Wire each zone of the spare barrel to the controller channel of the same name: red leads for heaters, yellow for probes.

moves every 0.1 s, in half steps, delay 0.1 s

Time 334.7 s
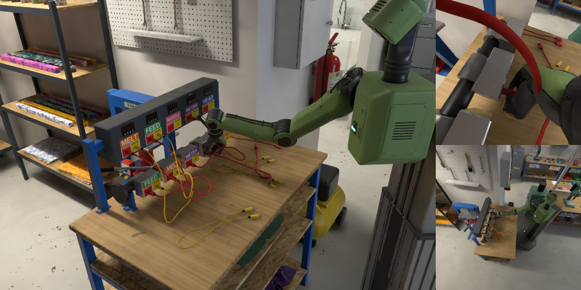C528 R486695597456589491558536573001t515535605i518559608m507545563r490543556e563656568

R499498502t501493503i499507500m500501507r500499506
R512482501502500497500t501492503i499507500m500500506r500499506
R526468503504500495500t500494500i499506500
R536470513507500495500t500498499i499502500m500499503
R540480524508500493500t500501499r500500501
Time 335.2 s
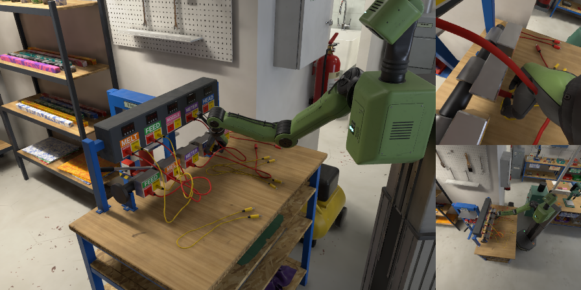C528 R489692598457590493558534574013t517527607i517566607m507544573r490540565e566657569

R541486532509500492500i500499500
R543490536509500492500i500499500
R552492541512500491500
R561494545516500490500
R573498549517496485500
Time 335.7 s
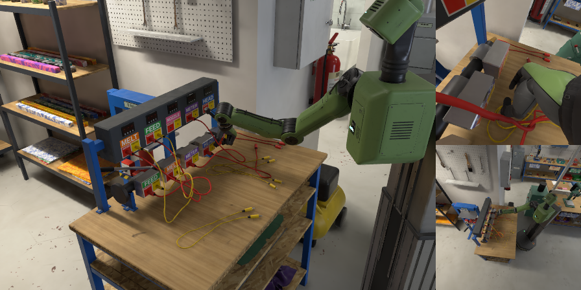C528 R499689605462593500560524576012t517528607i517566608m507544574r490540566e574658576

R579504549516490480500
R573512534512480471500
R562518518507470468500
R557522509504464465500
R556522506503464464500
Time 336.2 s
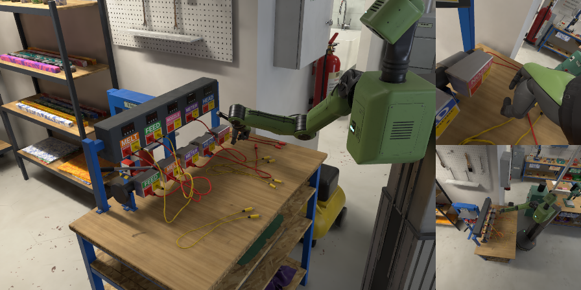C528 R519690617481598510551501586012t517528607i517566608m507544574r490540566e588658586

R556518506501464463500
R555516505501464463500
R556516503500466464500
R556514503500466464500
R556510503501466463500
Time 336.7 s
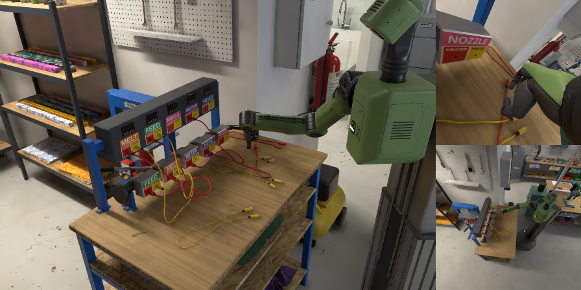C528 R535696618511599510518488598012t517528607i517566608m507544574r490540566e600658590

R555508505500466462500
R554508502498468460500
R552506502498468463500
R552504502498468463500
R550502501497468462500
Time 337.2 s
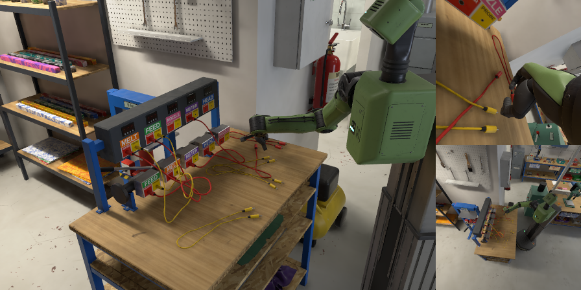C528 R550697620537591516487488598012t517528607i517566608m507544574r490540566e610655594

R543500500497474465500
R533500500498480473500
R517498501500488484500
R506500499
R501500498
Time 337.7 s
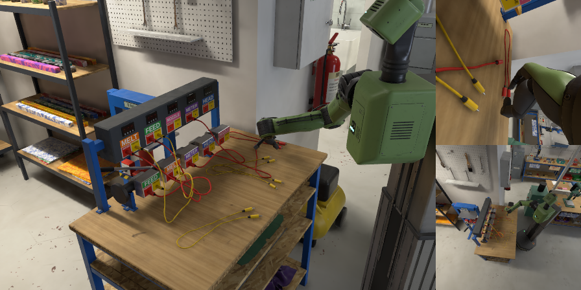C528 R562697620557578527461497592012t517528607i517566608m507544574r490540566e617652597

hold
hold
hold
B500500505
B500500518
B500500532
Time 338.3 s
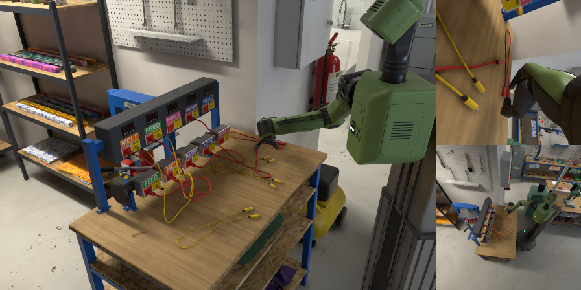C528 R561697620557577527460498591012t517528607i517566608m507544574r490540566e616652597

B500500537
R497500498500500500500 B500500528
hold
R503500502
hold
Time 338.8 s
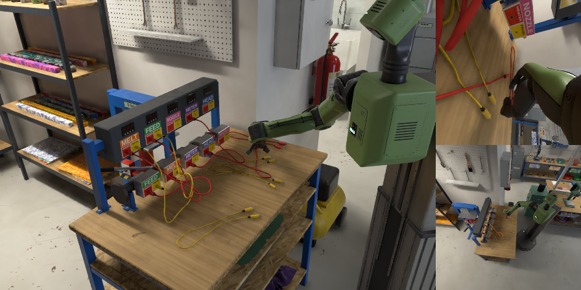C528 R549697613555577532452498587012t517528607i517566608m507544574r490540566e606652595

hold
hold
hold
R500512497498504503500i500499500
R500528497495508506500t501504498i501495498m500500498r500500499
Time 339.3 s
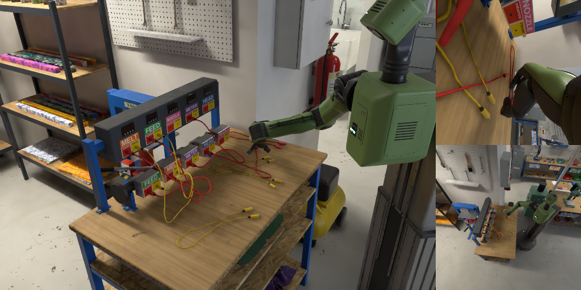C528 R550697613555577532452497588012t517528607i517566608m507544574r490540566e607652595

R498538496494512508500t500502499i500498499m499500500r499500500
R497540495494512508500t501506498i501495498m500500498r500500498
R499542494494510508500t500499501i500502501m500500501r500500501
R504542498495506506500t500498501
R512532504
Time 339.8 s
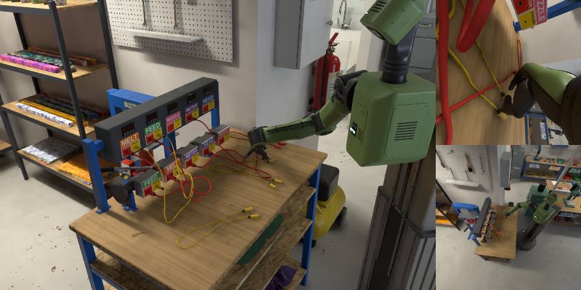C528 R549707612553582523460499592005t518532605i518562606m506543573r490540565e607657591

R518518506500500500500
hold
R506502502
hold
hold
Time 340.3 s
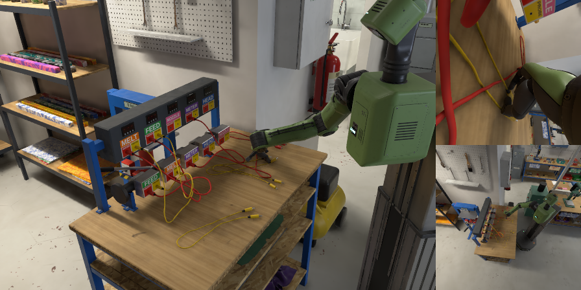C528 R551711613552582522461500592009t517529606i518565607m506544574r490540566e608657591

Rt501499501
Rt501504501i500496501
R506502502
Rt500504500i500495500
Ri501495500
R503496505501498498500t501502500i501495500
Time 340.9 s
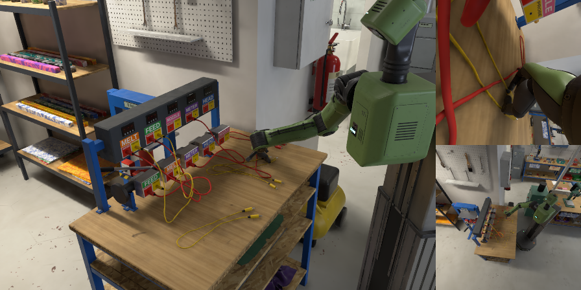C528 R552711612552583522461499592005t517532607i518562608m506544574r490540566e609657591

R501484508504498495500t501499500i501495500
R497474510505500494500i500500499
R495470509505500494500t501504497i501495497m500500498r500500498
R496476505504500495500t501511494i502491494m500500497r500500497
Rt501515492i502487492m500500497
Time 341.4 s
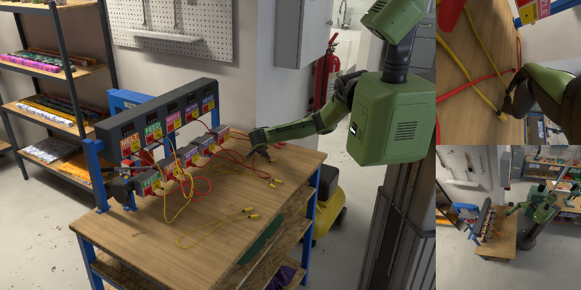C528 R551707615555580525461499592002t518533606i519558607m506544574r490540566e607656592

R500496500i502488493m500500497r500500497
Rt502515492i501486492m500500497r500500497
Rt502513494i501487493m500500497
Rt502508496i502491496m500500497r500500497
Rt500506497i501493497m500500497
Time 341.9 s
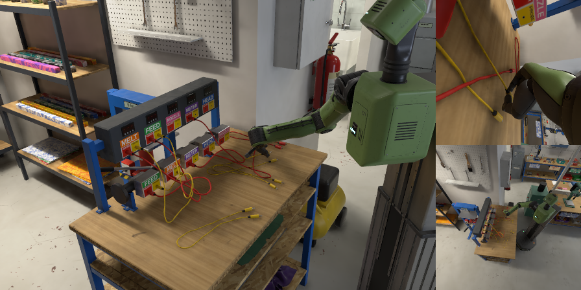C528 R551705615555579525461498592001t518534606i518557608m507544569r490540561e607655592

R493498509500490500500m500500497r500501497
R477496526502476504500m500500497
R464496540503460505500m500500497r500501498
R457496548505450507500
R455496548505446504500t501508496i502493496m500501499r500501499
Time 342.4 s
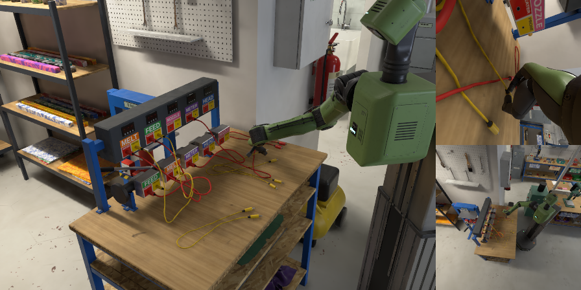C528 R547705620549580535446496584001t517534607i518557608m507544564r490541557e608652596

R456498544506444502500t501509495i502491495
R459500539504442501500t501511494i502490493r500501499
R463502534503442500500t502512494i502489493r500501499
R466504527502444497500t502514493i503487492
R470506522499444494500t502515492i502486491
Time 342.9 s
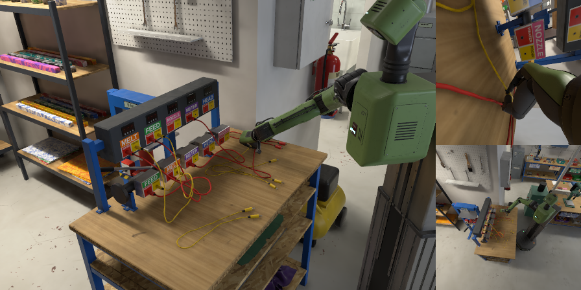C528 R535705632524578557412493547001t518534606i520557608m507545563r490543556e612637605

R475508516497444495500
R479508511493444492500t502515491
R483510509492446491500
R486518512491450493500
R489522514491458498500
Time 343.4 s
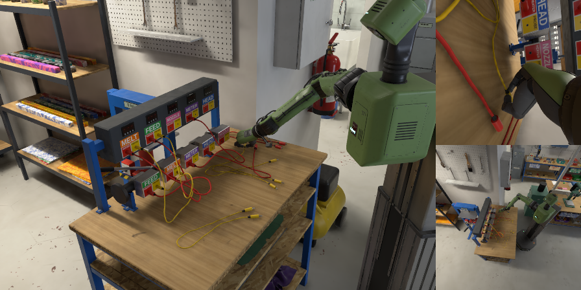C528 R527707637499579561400500499001t518534607i518557608m507545563r490543556e609621612

R492520514492466504500
R495512509495478503500
R499506502498490503500
R500502497499496502500t500511493i502490493m500501499
Rt500507496i501494496
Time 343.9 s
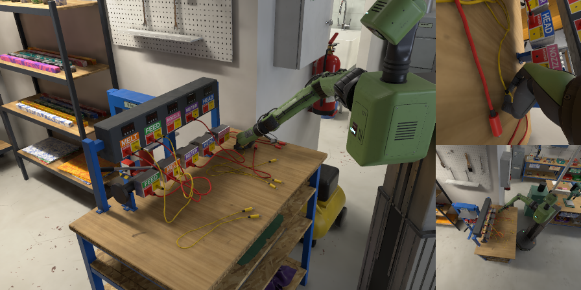C528 R525711640484582554404499473001t518534607i518557608m507545563r490543556e610623611

R500500500i501493496
hold
Rt500504498i501496498
Rt500500501i500499500
Rt500498500i500501500
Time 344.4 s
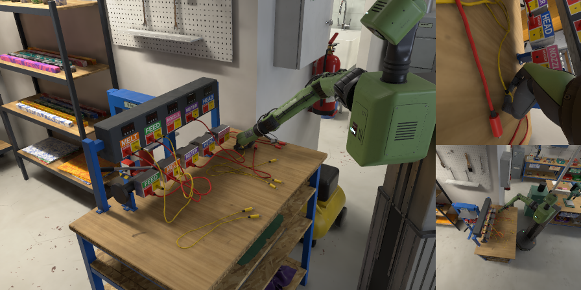C528 R525711639483583554404498472002t518534607i518557608m507546562r490543556e610623611

Rt500497500i499503500
Rt500496500i499504499
Rt500495500i499507499m500499503r500499502
Rt500498500i499505500m500498507r500498506
Rm500498507r500498508
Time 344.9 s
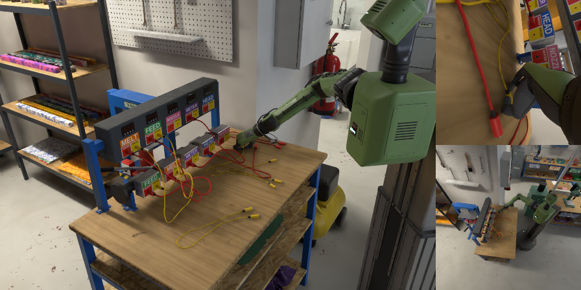C528 R525711639483583554404498472009t518529607i518561607m507545563r490543556e610623611

R503494500496502499500m500499507r500498506
R503484500488504496500i500501500m500500505r500499504
R503478500479500494500m500500504r500500503
R503480500473490492500
R503480500473480492500
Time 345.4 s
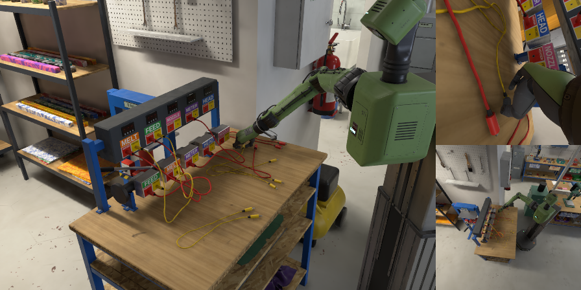C528 R526709639486587547404499473010t518529607i518565608m507543573r490540565e607616613

R506478499474474495500
R506474499477474494500
R508472499480478497500
R504478498485486496500
R501488498
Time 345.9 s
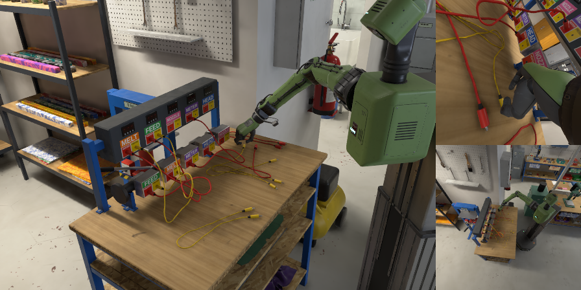C528 R527703638484596523411496455010t518529607i518565608m507543574r490540566e600608614

R501496498498498499500
hold
hold
R484506475503502502500t500499500i500501500
R470510454506504505500
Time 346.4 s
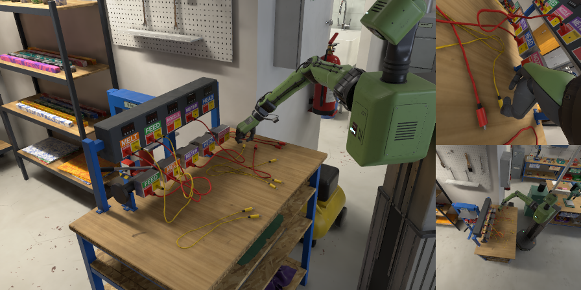C528 R527702638484597520412495452010t518529607i518565608m507543574r490540566e600607614

R466508453512508504500
R470506464515516504500
R477504474515522504500
R486502482513526503500
R491498488512530504500
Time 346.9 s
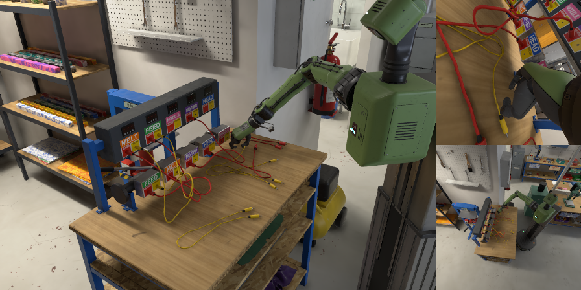C528 R520704629484593531408497462012t518528607i518566608m507543574r490540566e599607614

R497496490511534506500
R502496494507538508500
R507494495501542511500
R510494497499546514500
R513494500496546515500
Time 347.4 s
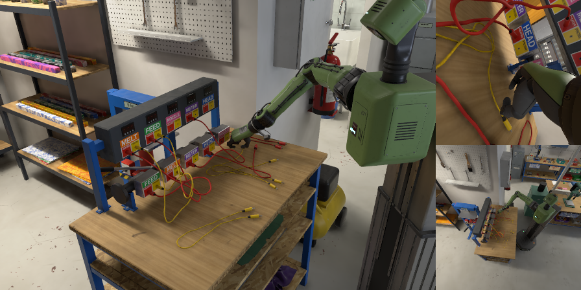C528 R520703627490590542401493493012t518528607i518566608m507543574r490540566e601609614

R513494503495546516500
R512496504494544518500
R512496504491544518500
R511494506491542518500
R509496507491542518500
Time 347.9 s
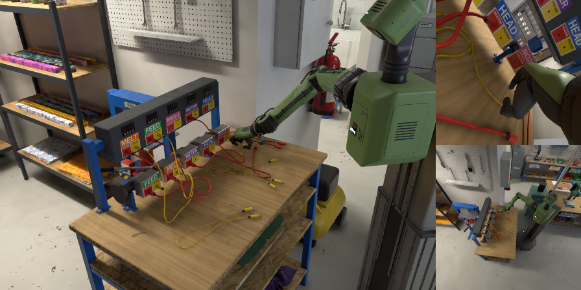C528 R523701627494592540409479535012t518528607i518566608m507543574r490540566e607617613

R508496509491542518500
R508496509491540518500
R507496508491540521500
R505496509491542521500
R504496511491542521500
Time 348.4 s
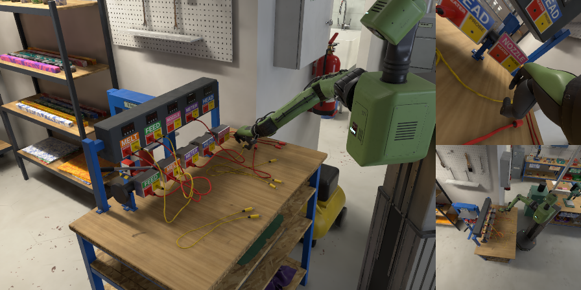C528 R526701629491594534433469568012t518528607i518566608m507543574r490540566e610627610

R506496512491542521500
R506498512491544521500
R503498512491544521500
R501498511493544522500
R501498511493546522500
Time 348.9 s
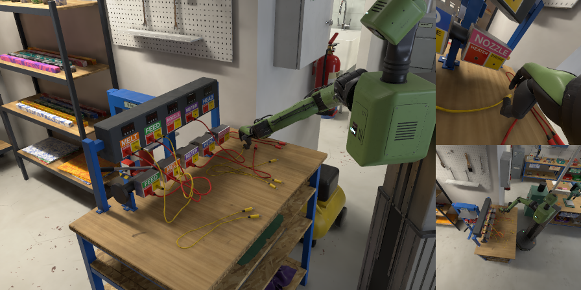C528 R526701632486594530472467590012t518528607i518566608m507543574r490540566e610637605

R503500510493546522500
R503502510492546519500
R501502508492546519500
R501502508494546521500
R503502510495546519500
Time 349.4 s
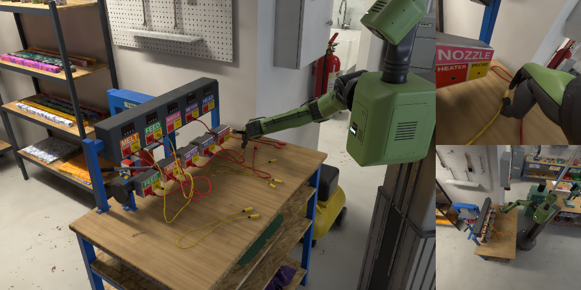C528 R526701635480593530517473595012t518528607i518566608m507543574r490540566e604647599

R504502508495546516500
R502502507495548516500
R502502507496548515500
R505502507497548513500
R505502507497548513500
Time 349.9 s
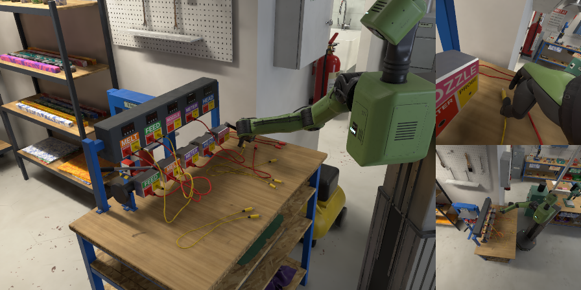C528 R527702637479592534556482581012t518528607i518566608m507543574r490540566e594653593

R505504507499550512500
R505504507499550512500
R505504507500550510500
R505506507501550511500
R503510505501548511500
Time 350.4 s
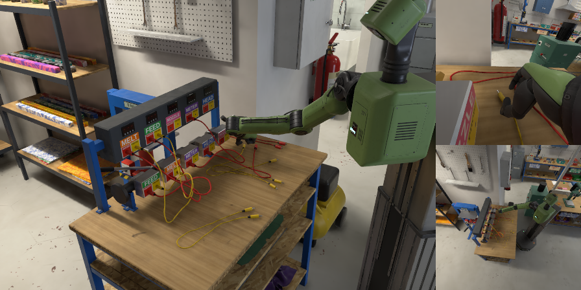C528 R528703639487590541589493544012t518528607i518566608m507543574r490540566e581654587

R502512504500542510500
R500510503501532508500
R502506501501518506500
hold
hold
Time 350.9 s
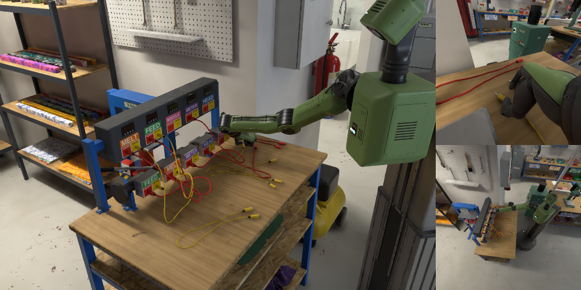C528 R529705640494589545599500513012t518528607i518566608m507543574r490540566e570650584

hold
hold
R500500500500500500500
hold
R500498497
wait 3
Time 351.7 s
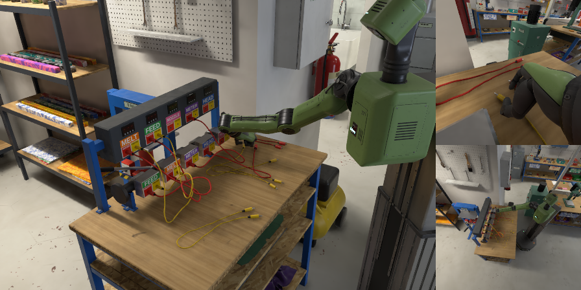C528 R529705640494589545599500512012t518528607i518566608m507543574r490540566e570650584

R499508504496498499500t500502499i500498499
R497516508493496499500t500505498i501496498m500500499r500500498
R494522508492494501500t500502499i500499499m499500500r500499500
R492526507492494501500t500499500i500500501m500500501
R495524503493494502500r500500501
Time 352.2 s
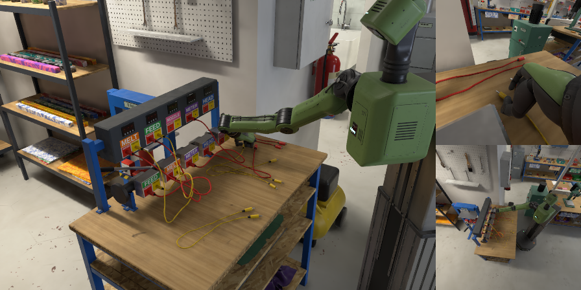C528 R528708641494591542599500514008t518530606i518564606m507543573r490540565e568649583

R496518502496496502500
R500510500
hold
hold
Rt500504500i500495500
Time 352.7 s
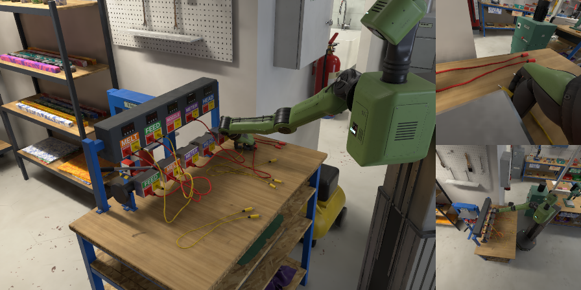C528 R527712642491592538598502518010t518529606i518564607m507543574r490540566e566649582

hold
hold
Rt500503500i501496500
Ri501496500
Rt500498500i500500501
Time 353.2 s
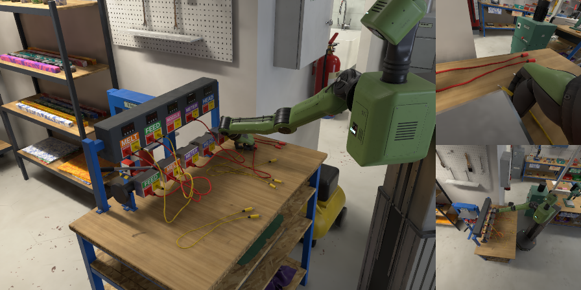C528 R528712642491592538598502517003t518532606i518560607m507543574r490540566e567649582

Rt500503498i500496498m500500498r500500499
Rt501510495i501491495m500500497r500500497
Rt501514493i502488492m500500497
Rt501510495i502491494m500500497r500500497
R501494498501500498500t501507498i501493497m500500497r500500497
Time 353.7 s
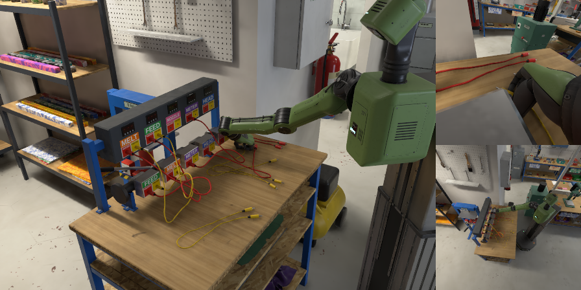C528 R527712642491592538598502518000t517535605i519557607m507543572r490540564e567649582

R504484495504502498500t501504499i501494498m500500497
R506474492508506499500m500500497r500500497
R510468485511508499500m500500497r500501497
R512470481512506497500m500500497
R512478481510502497500m500500497r500501498
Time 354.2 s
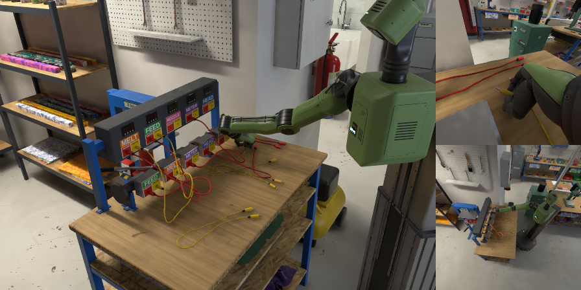C528 R529707639494590544599500514000t517535605i519557607m507543567r490541559e570650583

R507486488506502499500t502505498m500500497r500501498
Rm500501498
R501498498r500501499
Rm500501499r500501499
R501500498500500500500
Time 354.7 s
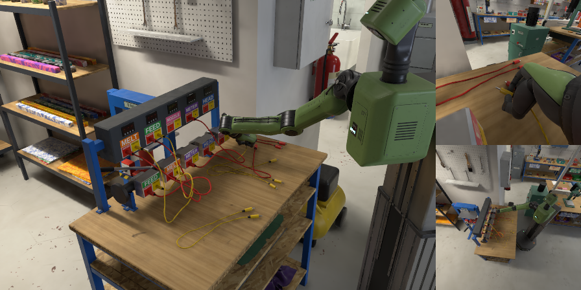C528 R530704638495588547599499513001t518535606i519557607m507544563r490542556e573652584

R497498495498490499500t501509496i502491495
R487494487497474498500t501510495i502490494
R477492477492460497500t501511495i502489494
R470490464491452495500t502511495i502489494
R467492451491448495500
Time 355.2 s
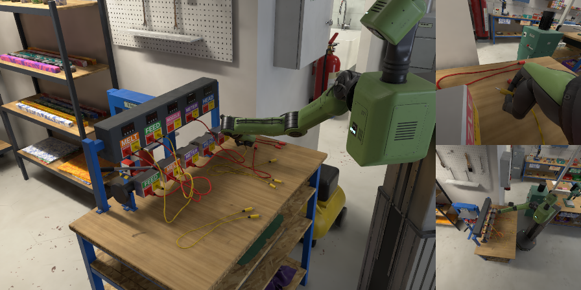C528 R527703634488590542594497533000t517535605i519556607m507545563r490543556e577654584

R466492443490446497500
R469494445491450498500
R474494455494458498500t503512494i503488492
R482494468494472498500t503511495i502489493
R490496484498488499500
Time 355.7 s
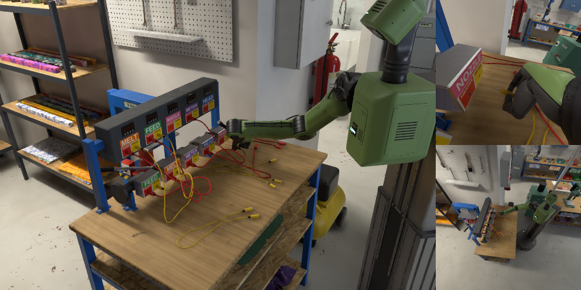C528 R519701620475593528572498570000t517535605i519556607m507545563r490543556e586658584

hold
R500502500500500500500
hold
R500500500
hold
R499500502
hold
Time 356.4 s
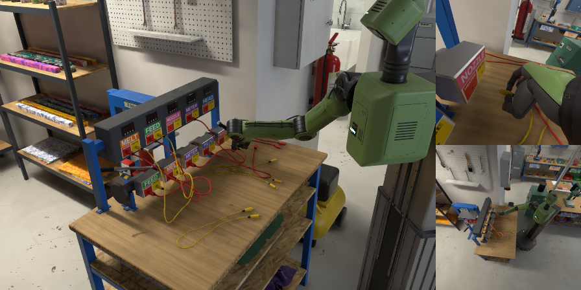C528 R518701619475593526570499572000t518535606i522556608m507545563r490543556e586659584

hold
hold
B500500495
B500500481
B500500462
B500500449
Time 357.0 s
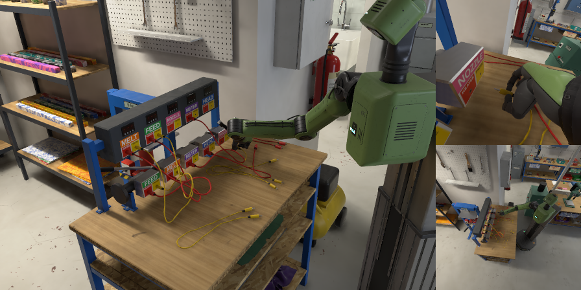C528 R520701622475593527571499570000t518535606i522556608m507545563r490543556e588658585

R503500502t504511495i500488492 B500500448
B500500458
B500500477
R497498498i502489494
R495498496
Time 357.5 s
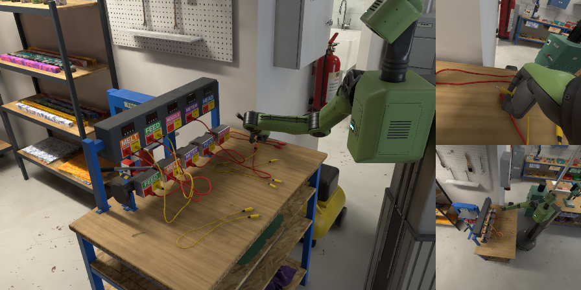C528 R543701638480593530581499559000t519535606i519556607m507545563r490543556e603658591

hold
hold
hold
R478498483496492502500
R453494463491484505500
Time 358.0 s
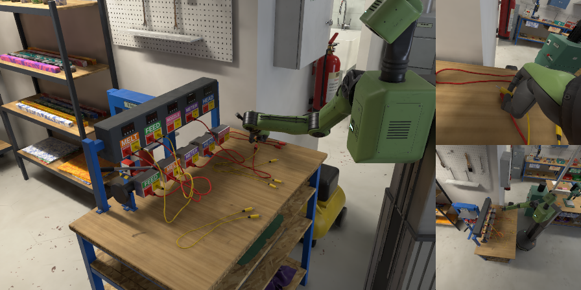C528 R542701637479593530581499559000t520535606i519556608m507545563r490543556e603658591

R435492447487478507500
R427490438484476508500
R424490435484474508500
R424488435485472509500
R425488434487470510500t501510496i503488492
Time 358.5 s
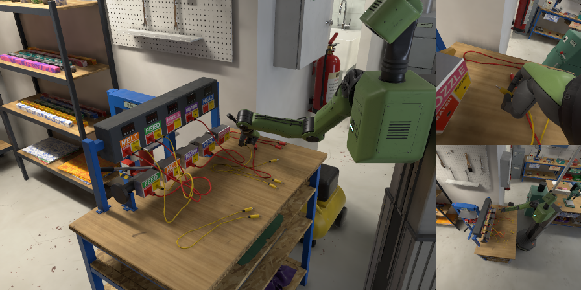C528 R525699623470594514568511573000t520535606i519556608m507545563r490543556e595661585

R423486432487470510500
R426486432487472510500
R429486435490474510500
R438490456491480508500
R448494482493486505500
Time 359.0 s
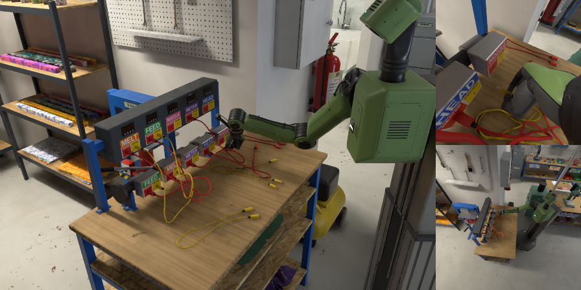C528 R506696605461592494545525585000t520535606i518556608m507545563r490543556e585664576

R468498498
R488500499
hold
R501498498
hold
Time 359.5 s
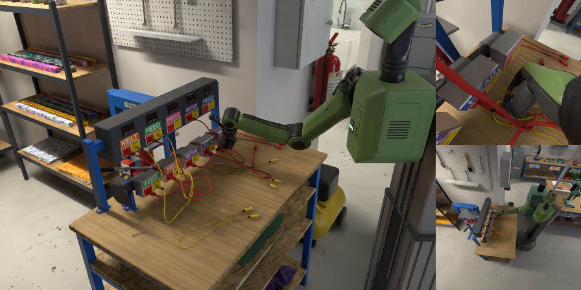C528 R499695603459591488539529587000t520535606i519556608m507545563r490543556e580662573

R495498503498502499500
R492498507497504498500
R489498507497504498500
R491500505
R489498507
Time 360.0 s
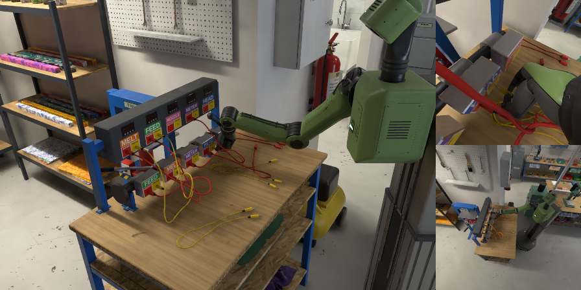C528 R498695604460591488541529586000t520535606i519556608m507545563r490543556e577661573

R488498509
R488500509499500502500
R487498507t500512495i503487491
Rt501514494i503485489
R493498502t502517492i504483487
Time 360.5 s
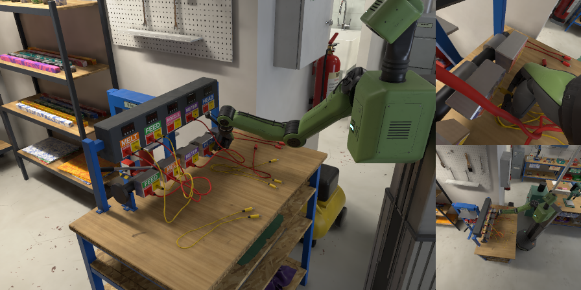C528 R495695605460591487542530586000t519535606i518556608m507545563r490543556e574659573

Rt503519490i505480485
Rt503521488i505478482
Rt504523486i506477480
R492498501
R488498503
